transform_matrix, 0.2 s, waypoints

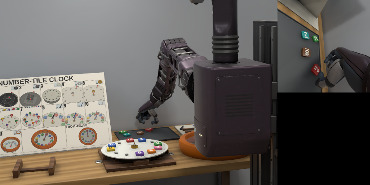R 150 -762 812, -14 -22 -97, 84 -54 0, 18, tips 14 18 90, 14 61 92, 6 37 62, -9 34 55, -18 33 50. Base. Camera 391 1105 1276, -11 -98 -17, -99 12 -4
matrix: 0.521 0.843 -0.138 0.150 0.814 -0.539 -0.216 -0.762 -0.256 0.000 -0.967 0.812; gripper: 0.018; thumb: 0.014 0.018 0.090; index: 0.014 0.061 0.092; middle: 0.006 0.037 0.062; ring: -0.009 0.034 0.055; little: -0.018 0.033 0.050
base: 0.000 0.000 0.000

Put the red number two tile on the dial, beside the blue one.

matrix: 0.521 0.842 -0.138 0.148 0.814 -0.539 -0.216 -0.763 -0.256 0.000 -0.967 0.798; index: 0.013 0.061 0.092; ring: -0.009 0.034 0.056; little: -0.017 0.032 0.049
